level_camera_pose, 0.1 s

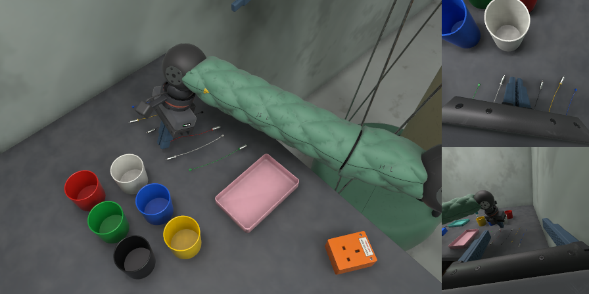R -37 580 795, -68 7 -73, -74 -8 67, 110. L -165 739 489, -34 92 -20, -52 0 86, 3. Camera 1577, -4 84 54, 100 5 0
R491645449432507427426492567110 L459685372466592480448500586003

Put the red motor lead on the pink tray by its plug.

L465676375466592479448500586000
